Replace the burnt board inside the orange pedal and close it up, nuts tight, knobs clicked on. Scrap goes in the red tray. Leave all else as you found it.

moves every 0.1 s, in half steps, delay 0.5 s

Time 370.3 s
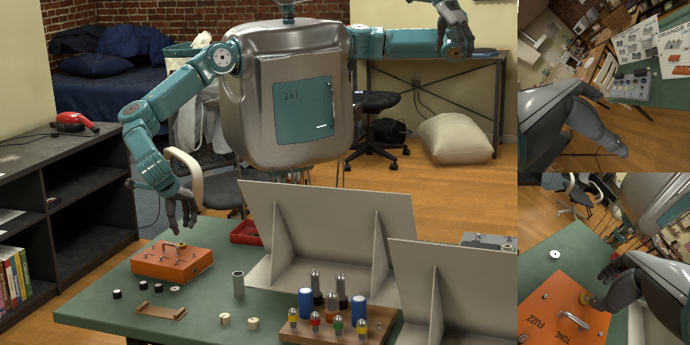C518 R436676685500600500547500588036t515521624i524572626m506572625e408612726 L626578740500600500459500591096t515512623i521394624m504394625e645582803

hold
R502500488t500501500i500498500m500499500
R503500477t500506499i500496499m500497499e518502480
R503500481t500502500i500498500m500499500e512498482
Ri500501500
R500500500t500498501
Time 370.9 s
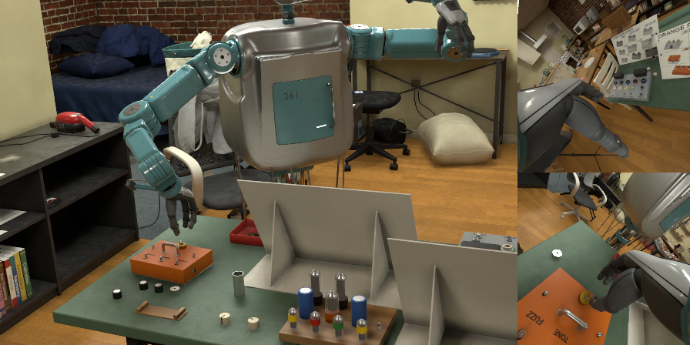C518 R436676685500600500547500588036t515521624i524572626m506572625e408612726 L626578740500600500459500591096t515512623i521394624m504394625e645582803

Ri500501500
hold
hold
hold
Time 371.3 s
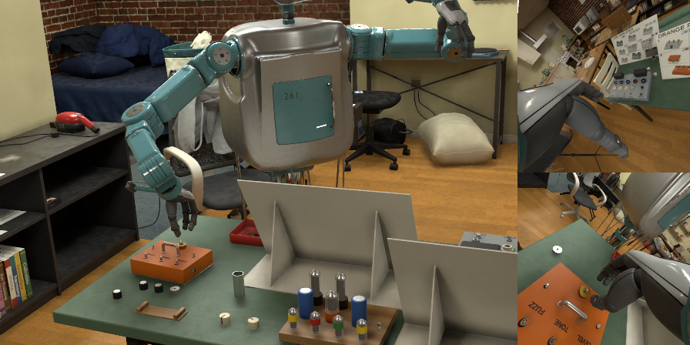C518 R436676682500600500547500588031t515524624i524569625m506570625e410613723 L626578740500600500459500591096t515512623i521394624m504394625e645582803

R494518503
R487534507
R488538505
R494532503
R497528501
R499526502
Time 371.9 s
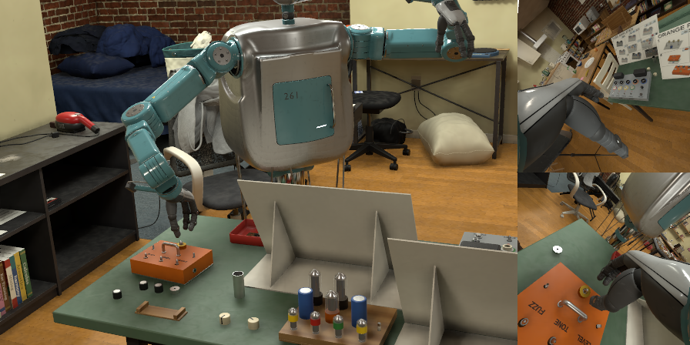C518 R436676682500600500547500588033t515523625i524571625m506571625e410613723 L626578740500600500459500591096t515512623i521394624m504394625e645582803

R500516500
hold
hold
Rt500503500i500497500m500497500
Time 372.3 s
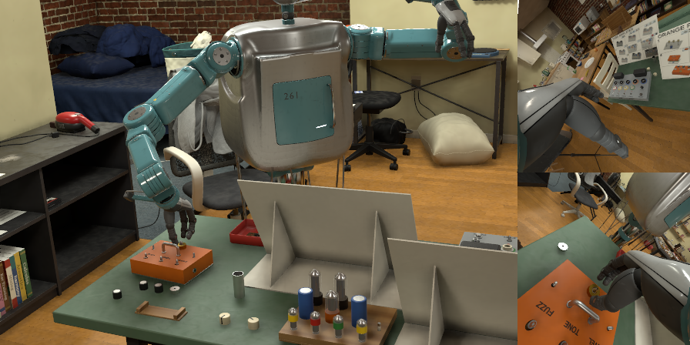C518 R434683683500600500547500588033t515523625i524571625m506571625e411615724 L626578740500600500459500591096t515512623i521394624m504394625e645582803

R500500500500502500500t500505500i500495500m500495500
R500500500500504500500t500505500i500495500
R500502500500504500500t500505500i500495500m500495500
R500502500500504500500t499500500i500495500m500495500
R500502500502510501500t500503499i500499500m500499500
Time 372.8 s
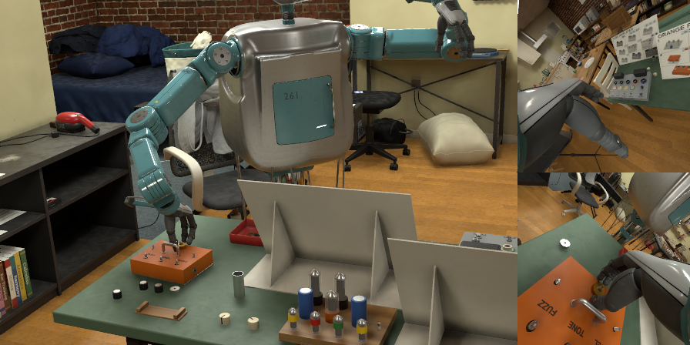C518 R434686683500600500547500588032t515524625i524571625m506571625e412616724 L626578740500600500459500591096t515512623i521394624m504394625e645582803

R500502500500528500500t501509498i499498499m500498499
R500502500500546500500t502515496i499496498m500496498
R499500502500554500500t502516495i499494498m500494497
R499500502500554500500t503516495i499493498m499492497
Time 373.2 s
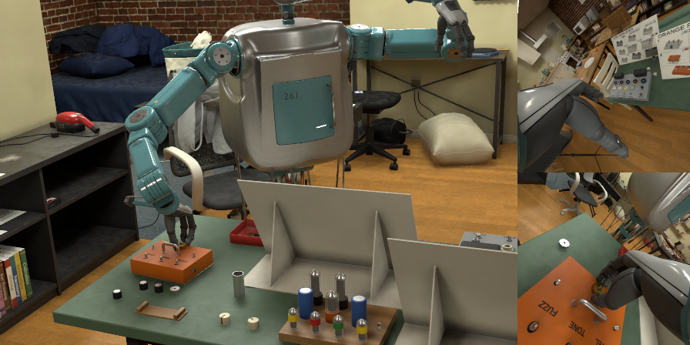C518 R434686683499600500549501587023t515527625i524565625m506565625e412616724 L626578740500600500459500591096t515512623i521394624m504394625e645582803

R500500500501534498500t504515496
Rt506515496
R501500498498502499500
hold
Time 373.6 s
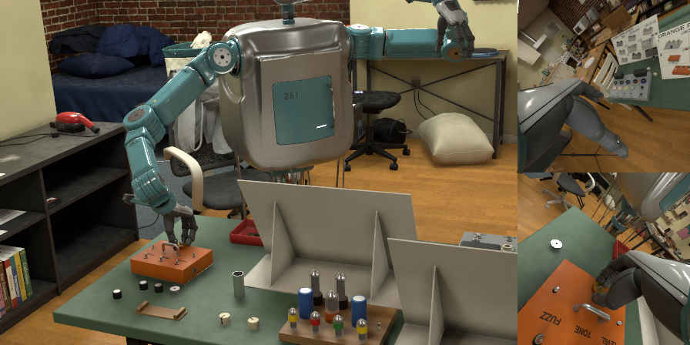C518 R434686683499600500565501576020t514529624i524564625m507565625e410616726 L626578740500600500459500591096t515512623i521394624m504394625e645582803

hold
R502500501500522500500t508514496
R502500501500542500500
R500500500500550500500
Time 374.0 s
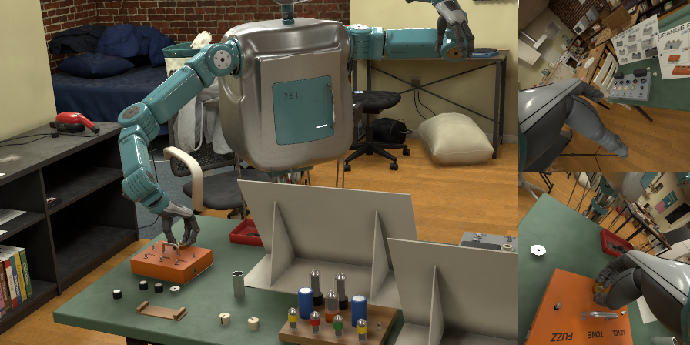C518 R434686683499600501582500557018t512531624i524563625m506564625e406615730 L626578740500600500459500591096t515512623i521394624m504394625e645582803

R500500500500546500500
R499500502500528500500
Rt509515496i498493498m500495498
R499500502500502500500
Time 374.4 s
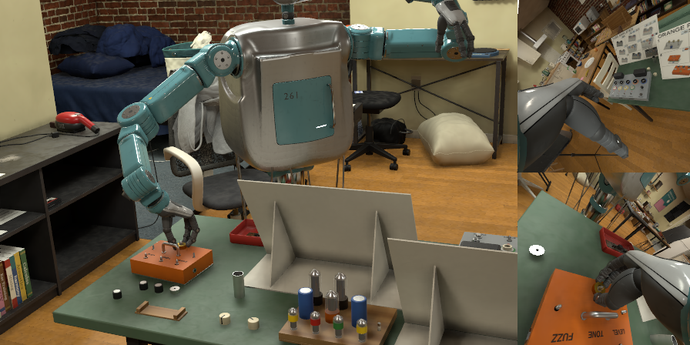C518 R434686683499600500587501548018t512531624i525563625m506564625e403614733 L626578740500600500459500591096t515512623i521394624m504394625e645582803

hold
Rt508511497i499494498m500496498
R498500504t503504499i500498499m500499499
Rt500499500i500501500m500501500
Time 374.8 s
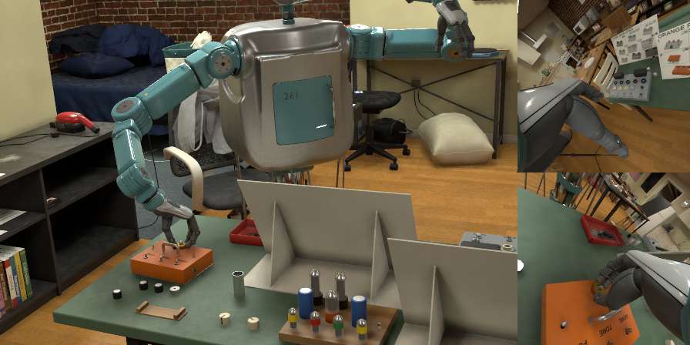C518 R434686683499600500597501525017t511531624i524563625m506562624e400612737 L626578740500600500459500591096t515512623i521394624m504394625e645582803

Rt500499500m500501500
R499498502t501498500i500502500m500502500
R499490502t501498500i500503500m500502500
R500480500t502495500i500505500m500505500
R500468500t503495500e488470498
R500462500i500503500m500504500
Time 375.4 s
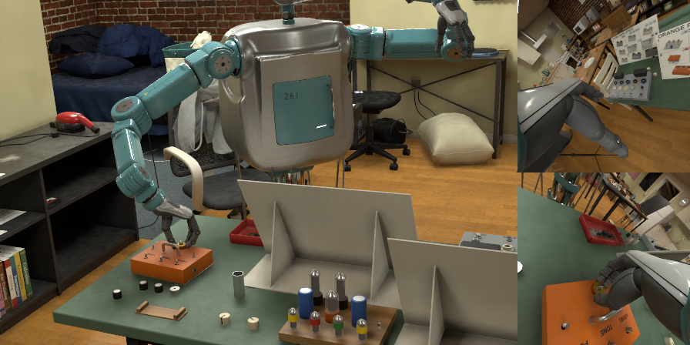C518 R434686683500600500597500524020t510529624i524564625m506564625e400612737 L626578740500600500459500591096t515512623i521394624m504394625e645582803

R500474500t502498500
Rm500501501
Rt501500501
hold
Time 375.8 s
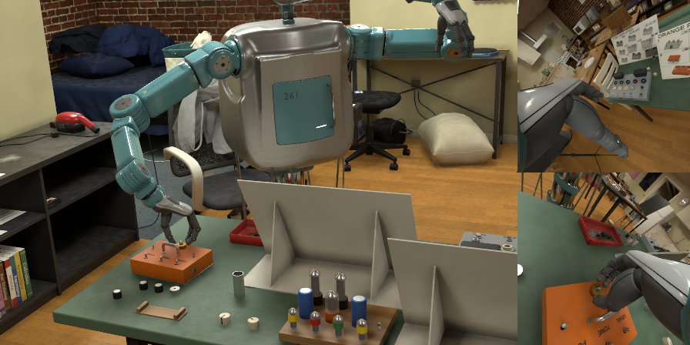C518 R434682683499600500597501524029t512525624i524569625m506568625e398608737 L626578740500600500459500591096t515512623i521394624m504394625e645582803

hold
Rt501500500e504520509
Re510538515
Re514546517
Re518548517
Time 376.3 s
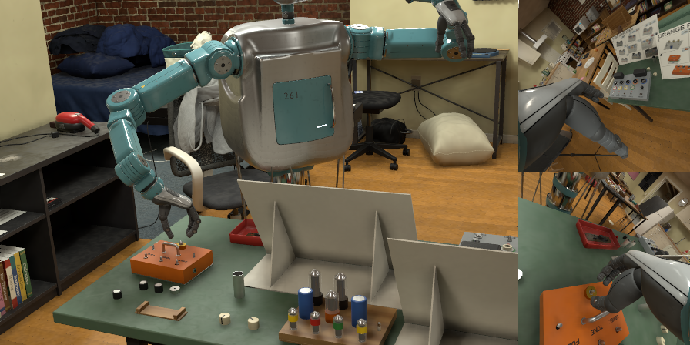C518 R434679683499600500597501524033t514523625i524570625m506571626e397605737 L626578740500600500459500591096t515512623i521394624m504394625e645582803

Re517540511
R500500500
hold
hold
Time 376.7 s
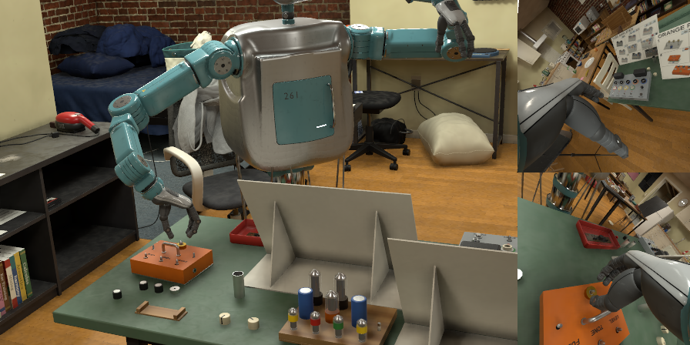C518 R434679683500600500597500524032t515523625i524570625m506570626e398609739 L626578740500600500459500591096t515512623i521394624m504394625e645582803

R499484486500528500500
R498472470500558500500
R499478461500578500500
R497492455500588500500
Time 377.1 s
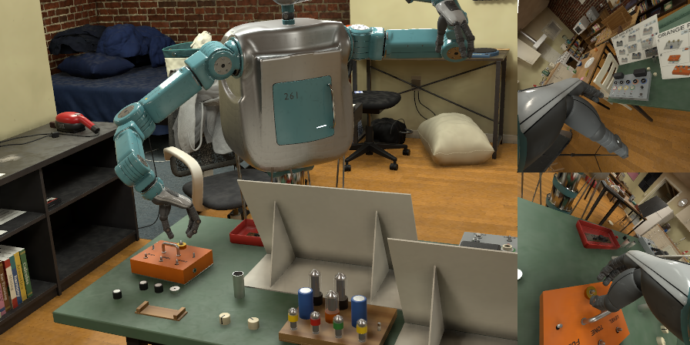C518 R434679683500600500597500524032t515523625i524570625m506570626e401617741 L626578740500600500459500591096t515512623i521394624m504394625e645582803

R496500452498592499500
R496500452497592501500
R498500453497594501500
R499500452498594499500e515526515
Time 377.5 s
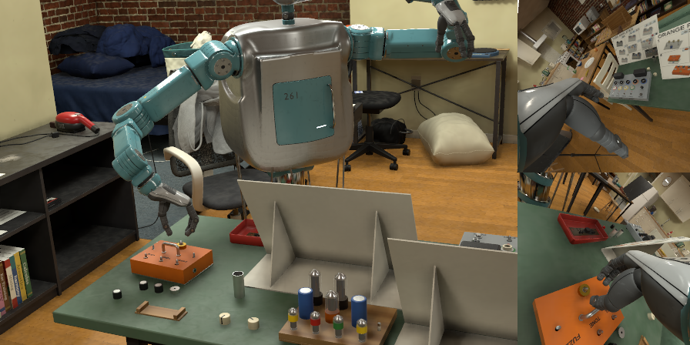C518 R433675678499600500599501488032t515523625i524570625m506570626e399616745 L626578740500600500459500591096t515512623i521394624m504394625e645582803

R498500453498592499500e528542504
R499500452497592501500e543552492
R499502452497594501500e557560479
R499500452497594501500e570560463
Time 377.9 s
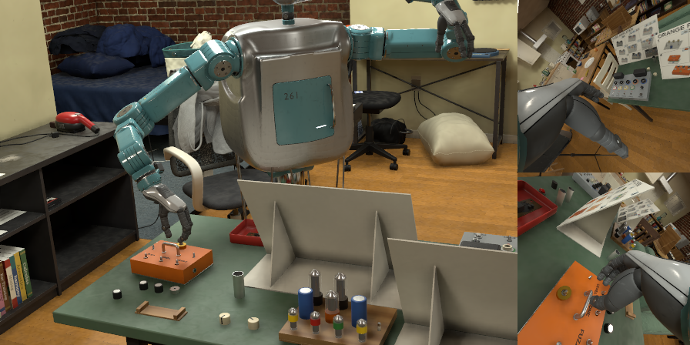C518 R433675668499600501569501428032t515523625i524570625m506570626e399619752 L626578740500600500459500591096t515512623i521394624m504394625e645582803

R499500452499592502500e581556448
R497500451499592502500e590544435
R498508453501592503500e595530426
R501516457501588503500e594514424
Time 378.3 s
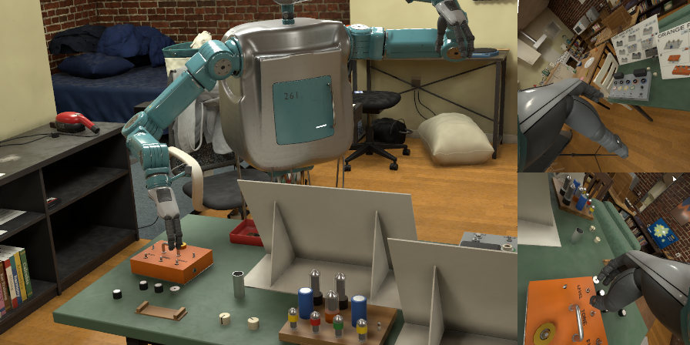C518 R432675657500600501508501400032t515523625i524570625m506570626e407629750 L626578740500600500459500591096t515512623i521394624m504394625e645582803

R502536467501564503500
R502554480501536503500
R501556494499516502500
R501544498499504502500
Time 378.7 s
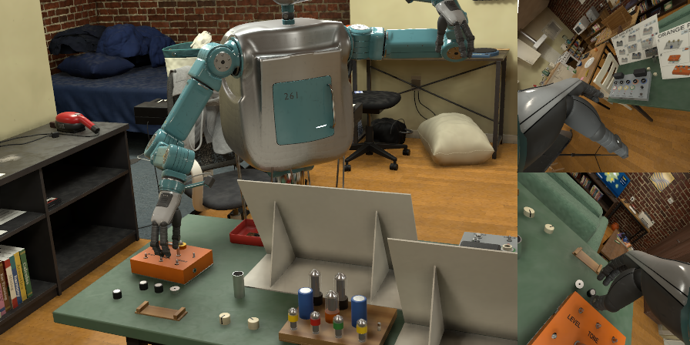C518 R431676647501600500443501418033t515523625i524570625m506570626e425639737 L626578740500600500459500591096t515512623i521394624m504394625e645582803

R500524500
hold
hold
hold
